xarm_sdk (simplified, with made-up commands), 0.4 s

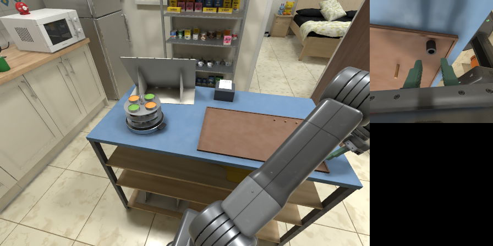R 532 -334 63, -20 46 -87, -91 -41 0, 33. Base. Camera -90 29 616, 70 28 -66, 37 -93 0
arm.set_servo_cartesian([532.3, -334.2, 62.7, -179.8, 30.0, -65.8])
arm.set_gripper_position(254)
base.move(0.0, 0.0, 0.0)

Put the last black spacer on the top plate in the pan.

arm.set_servo_cartesian([531.5, -334.9, 34.9, -179.8, 29.9, -65.8])
base.move(0.0, -0.1, 0.0)
